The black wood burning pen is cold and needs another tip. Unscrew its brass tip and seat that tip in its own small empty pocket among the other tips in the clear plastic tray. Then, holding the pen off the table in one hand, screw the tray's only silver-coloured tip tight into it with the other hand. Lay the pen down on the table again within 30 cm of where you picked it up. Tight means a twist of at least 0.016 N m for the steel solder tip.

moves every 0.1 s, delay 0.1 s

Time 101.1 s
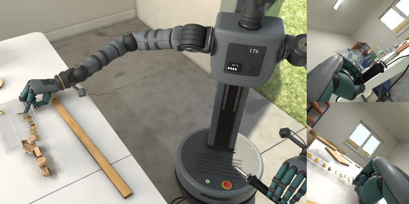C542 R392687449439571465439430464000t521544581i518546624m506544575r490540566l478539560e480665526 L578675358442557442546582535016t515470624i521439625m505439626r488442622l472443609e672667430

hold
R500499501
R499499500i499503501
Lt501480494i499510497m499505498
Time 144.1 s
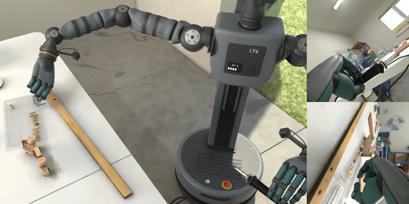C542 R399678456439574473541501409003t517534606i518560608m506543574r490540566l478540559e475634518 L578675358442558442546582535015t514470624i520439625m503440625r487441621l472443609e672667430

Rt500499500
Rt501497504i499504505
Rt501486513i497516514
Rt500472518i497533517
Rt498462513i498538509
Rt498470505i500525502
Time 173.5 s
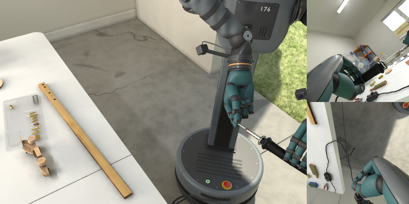C542 R553639386494512401501599512000t516538625i516553626m506545565r490542558l478541552e512568451 L578637357442557442546582535015t515469624i521439625m504439625r488441621l472443609e672629431

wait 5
R499499501
hold
hold
R499500501
hold
hold
hold
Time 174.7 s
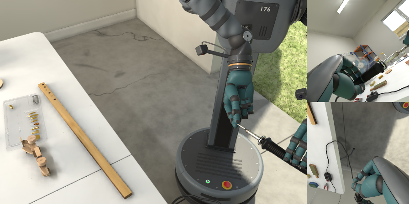C542 R553639386494512401501599512000t516538625i516553626m506545565r490542558l478541552e511568451 L578637357442557442546582535015t515469624i521439625m503440625r488441621l472443609e672629431

R499500501 Lt501480493m501505498r500501500
hold
hold
R499499501
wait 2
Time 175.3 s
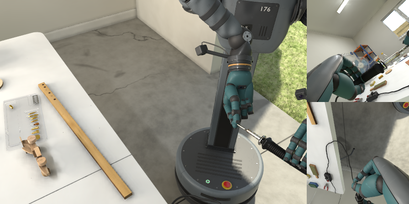C542 R553639386494512401501599512000t516538625i516553626m506545565r490542558l478541552e511568451 L578637357442557442546582535015t515469624i521439625m504439625r488440621l472443609e672629431

R499500501
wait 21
R500500502
hold
R501500502
hold
hold
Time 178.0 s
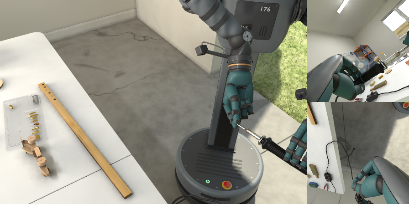C542 R553639386494512401501599512000t516538625i516553626m506545565r490542558l478541552e511569451 L578637357442557442546582535015t515469624i521439625m504439625r488440621l472443609e672629431

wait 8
R500500502
hold
hold
hold
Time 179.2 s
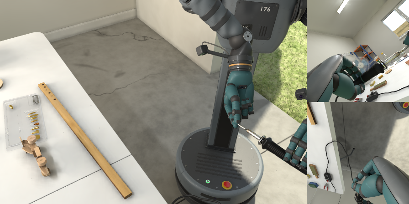C542 R554639386494512401501599512000t516538625i516553626m506545565r490542558l478541552e512569451 L578637357442557442546582535015t515469624i521439625m504439625r488440622l472443609e672629431

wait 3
R500499501
hold
hold
R500500500
Re503499499
hold
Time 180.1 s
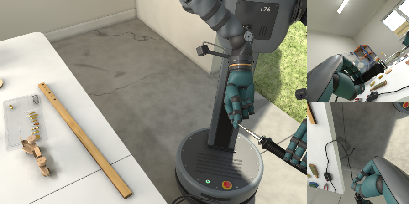C542 R554639386494512401501599512000t515538624i516553626m506545565r490542558l478541552e512569450 L578637357442557442546582535015t515469624i521439625m504439625r488440622l472443609e672629431

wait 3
Rt503509497i501495498m500500499r500500499
hold
hold
R499499502502500498500t501507498i500497499
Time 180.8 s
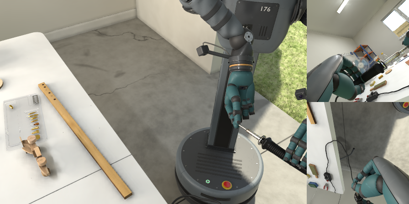C542 R554639386494512401501599512000t516538625i517552626m506545564r490542557l478541552e513568450 L578637357442557442546582535015t515469624i521439625m504439625r488440621l472443609e672629431

R499499502505500494500t501506498i500499499m500499502r500500501l500500501
R499498501508500490500i500499499r500500502
R498497500510500488500i500499499m500499503l501499502
R499497500511500487500i500499499r500499502
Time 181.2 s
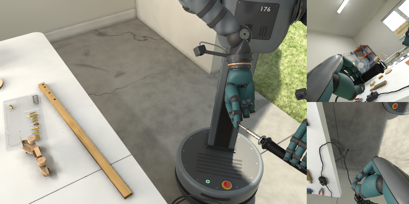C542 R554639386496522403512597522000t516537625i517552626m506544566r490542559l478541553e509568453 L578637357442557442546582535015t515469624i521439625m504439625r488440622l472443609e672629431

R499497501511500486500e486503508
R499498501511499486500
R499498500511499487500
R499498500511500487500
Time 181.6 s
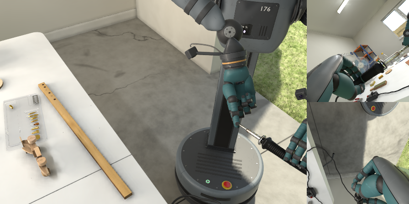C542 R554638386504541409533586540000t516538624i517552626m506544567r490541560l479540554e500571457 L578637357442557442546582535015t515469624i521439625m504439625r488440622l472443609e672629431

R499498500511500486500
R499499501512500486500
R498499501512500487500
R499498500511499487500
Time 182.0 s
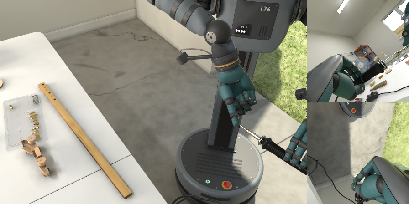C542 R554638386512553416548571552000t516538624i517552626m506544567r490541560l479540554e495577457 L578637357442557442546582535015t515469624i521439625m504439625r488440622l472443609e672629431

R499498500511499486500
R498499500511500486500
R498499500511500487500
R499499500511500487500
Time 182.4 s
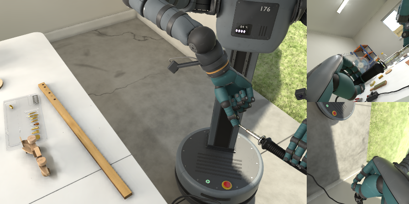C542 R553638385525563426560550563000t516538624i517552626m506544567r490541560l479540554e490586456 L578637357442557442546582535015t515469624i521439625m504439625r488440622l472443609e672629431

R499499500511500487500
R499499500508500490500
R499500501506500493500
R500500501503500496500
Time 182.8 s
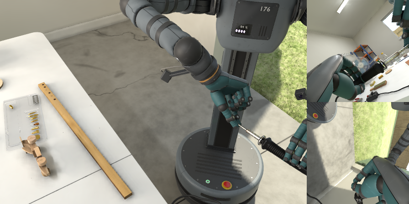C542 R553638385536567436567529568000t516538624i517552626m506544567r490541560l479540554e489592454 L578637357442557442546582535015t515469624i521439625m504439625r488440622l472443609e672629431

hold
Rt500507498i500499499m500500501
hold
hold
R499499501503500497500
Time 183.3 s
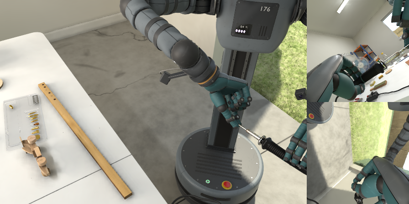C542 R553638385538568437567526569000t516538624i517552626m506544568r490541560l479540554e489593454 L578637357442557442546582535015t515469624i521439625m504439625r488440622l472443609e672629431

R499499501505500494500
R499500500508500491500
R499500500510500488500
R499500500511500486500
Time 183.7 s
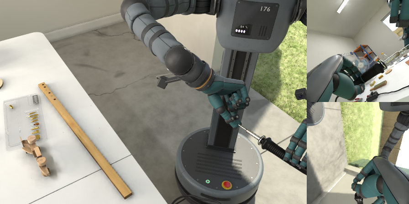C542 R553638385545569444570512571000t516538624i517552626m506544568r490541560l479540554e490596453 L578637357442557442546582535015t515469624i521439625m504439625r488440622l472443609e672629431

R498500500511500486500
R498500500511500487500
R499500500511499487500
R499500500511499487500
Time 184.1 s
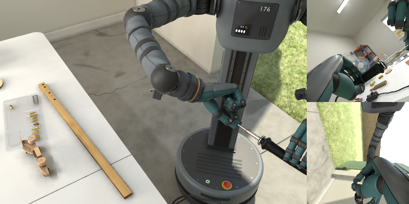C542 R553638385560567456569485571000t516538624i517552626m506544568r490541560l479540554e492603450 L578637357442557442546582535015t515469624i521439625m504439625r488440622l472443609e672629431

R499500500511500487500 Lt503480493m500505498r500502499
R499501500512500487500
R499501500512500487500
R499501500511500487500
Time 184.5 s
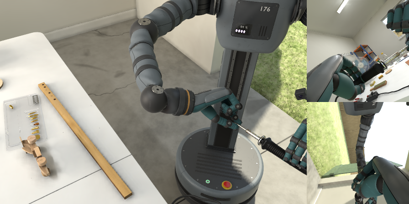C542 R553638385575559469562456565000t516538624i517552626m506544568r490541560l479540554e497612445 L578637357442557442546582535015t515469624i521439625m504439625r487441621l472443609e672629431

R499501501511500486500
R499501501511500486500
R500501501511500487500
R500501501511500487500
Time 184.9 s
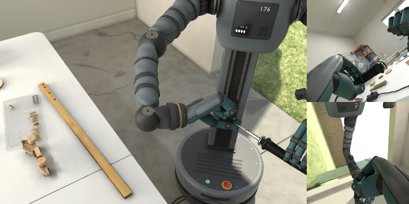C542 R553638385585548477552436557000t516538624i517552626m506544568r490541560l479540554e502617442 L578637357442557442546582535015t515469624i521439625m504439625r487441621l472443609e672629431

R500501501511500488500
R501501502509500490500
R501501503506500493500t500508498i500498499m500500499
R501500503503500496500r500501499
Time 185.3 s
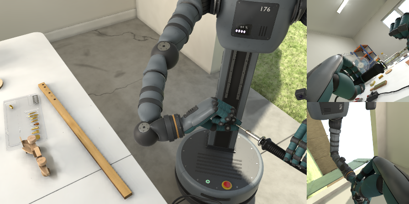C542 R552639384592535484538420545000t516538624i517552626m506544568r490541560l479540554e512625438 L578637357442557442546582535015t515469624i521439625m504439625r487441621l472443609e672629431

Rt500509497i500497498m500501498l500501499
Ri501497498m500501498r500501498
Ri501497498m500501498l500501498
R501498504i501497498
Ri500497498m500500499r500500499
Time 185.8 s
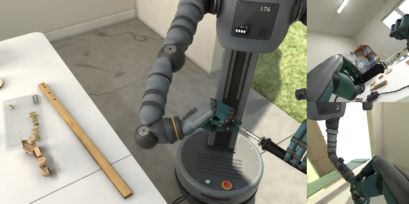C542 R552639384593534484537419545000t516538624i517552626m506545566r490542558l478541553e515625437 L578637357442557442546582535015t515469624i521439625m504439625r487441621l472443609e672629431

hold
hold
R501498505
R501498506
R501499506t500507498i500498499
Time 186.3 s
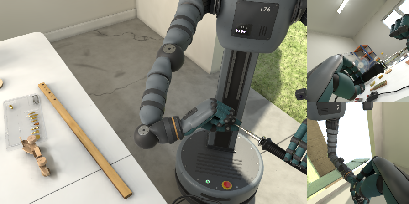C542 R552638384593534484537419545000t516538624i517552626m506545565r490542558l478541552e513625438 L578637357442557442546582535015t515469624i521439625m504439625r487441621l472443609e672629431

R501499505t500505498i500499499m500500501r500500501l500500501
R501499505m500499502l500499502
Rt501506498i500499499r500499502
Rt501507498m500500502
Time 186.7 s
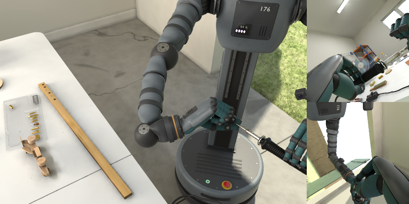C542 R553638385593534484537419545000t515537624i517552626m506544566r490542559l478541553e509625440 L578637357442557442546582535015t515469624i521439625m504439625r487441621l472443609e672629431

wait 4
Rt501505499
Rt500502500i500500501
Rt500499500i500501500
Ri500501500
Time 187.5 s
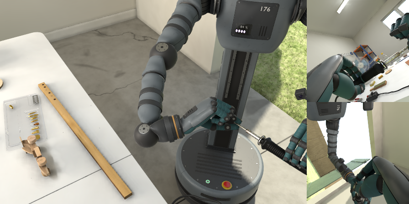C542 R553639385593534484537419545000t515538624i517552626m506544568r490541560l478540554e509625440 L578637357442557442546582535015t515469624i521439625m504439625r487441621l472443609e672629431

Rt500497500i500502501
Rt500497500i499503501
Rt500492500i499510500m500499503r500500502l500500502
Rt500492500i499511500m500499505l500500503
Rt500495500i499508499
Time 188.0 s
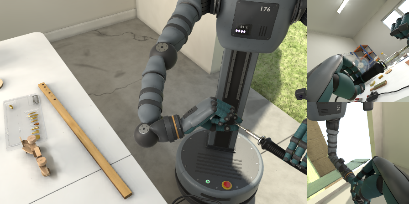C542 R553639385593534484537419545004t515532624i516558626m506544569r490541561l478540555e509625440 L578637357442557442546582535015t515469624i521439625m504439625r487441621l472443609e672629431

Rt500499500r500500502 Lt501480493r500501500
Rt500501500m500500502l500500502
Rr500500502
R500498504r500500502
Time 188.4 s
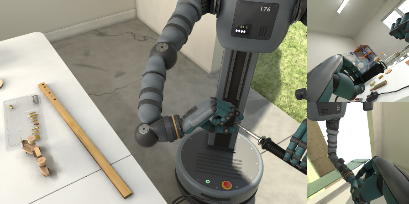C542 R553638385593534484537419545009t515529624i515564626m507543573r490541563l478540558e509625440 L578637357442557442546582535015t514469624i521439625m504439625r487440621l472443609e672629431

R497498505r500500502l501499501
R494497507
R493497508r500499501
R492497508r500499501
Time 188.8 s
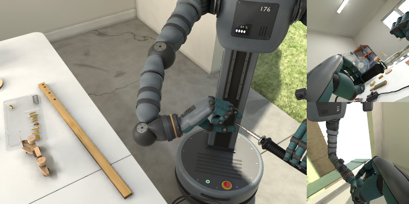C542 R551638386593534484537419545009t515530624i515564626m507543574r490541565l478539559e507625441 L578637357442557442546582535015t514469624i521439625m504439625r487440621l472443609e672629431

R493497508
R494498507499500500500
R496499506492500500500
R498500506484501501500
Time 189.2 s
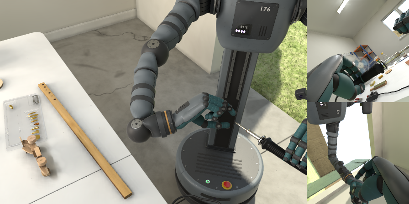C542 R548637388593534484538419545009t515530624i515564626m507543574r490540566l479539559e503625443 L578637357442557442546582535015t514469624i521439625m504439625r487440621l472443609e672629431

R500500507475502502500
R500501508467502504500e485492508
R500501508464502506500e483491510
R500501507465503507500e481492514
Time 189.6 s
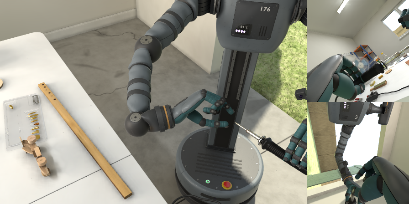C542 R547638389591529470541442570009t515530624i515564626m507543574r490540566l479539559e497622447 L578637357442557442546582535015t514469624i521439625m504439625r487440621l472443609e672629431

R501501505465504508500e480491518
R502502504465505510500
R502502504466506512500
R503501503467507513500
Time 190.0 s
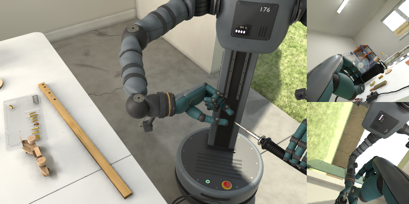C542 R547638390585519452551491586009t515530624i515564626m507543574r490540566l479539559e487619455 L578637357442557442546582535015t514469624i521439625m504439625r487440621l472443609e672629431

R504501503468508514500
R504502502469508515500
R504502501470509517500
R505502500472510518500
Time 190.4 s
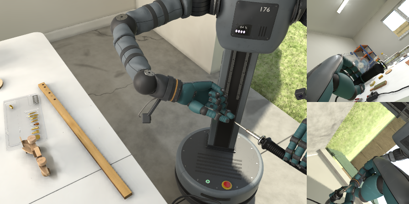C542 R548639390574507433556549567009t515530624i515564626m507543574r490540566l479539559e478615469 L578637357442557442546582535015t514469624i521439625m504439625r487440621l472443609e672629431

R505501501478509515500
R504500501485507511500
R502500500492503506500
hold
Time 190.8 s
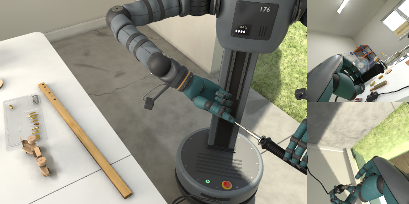C542 R550639390565500424549577541009t515530624i515564626m507543574r490540566l479539559e476613474 L578637357442557442546582535015t514469624i521439625m504439625r487440621l472443609e672629431

hold
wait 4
R501500501
hold
hold
